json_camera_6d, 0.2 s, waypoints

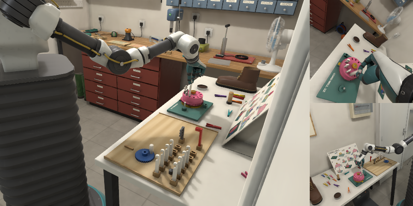R 185 -109 1086, -4 89 45, 59 -34 73, 2, tips 17 34 124, 17 57 125, 6 45 63, -10 43 56, -22 42 51. Base. Camera 535, 5 -89 -45
{"arm": {"position": [0.185, -0.109, 1.086], "rotation": [-0.805, -0.299, 0.512, 0.592, -0.344, 0.729], "gripper": 0.002, "thumb": [0.017, 0.034, 0.124], "index": [0.017, 0.057, 0.125], "middle": [0.006, 0.045, 0.063], "ring": [-0.010, 0.043, 0.056], "little": [-0.022, 0.042, 0.051]}, "base": [0.000, 0.000, 0.000]}

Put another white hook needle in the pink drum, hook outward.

{"arm": {"position": [0.185, -0.102, 1.089], "rotation": [-0.800, -0.303, 0.518, 0.599, -0.339, 0.726], "gripper": 0.000, "thumb": [0.019, 0.049, 0.119], "index": [0.018, 0.041, 0.119], "middle": [0.006, 0.045, 0.063], "ring": [-0.010, 0.043, 0.055], "little": [-0.021, 0.042, 0.051]}, "base": [0.000, 0.000, 0.000]}
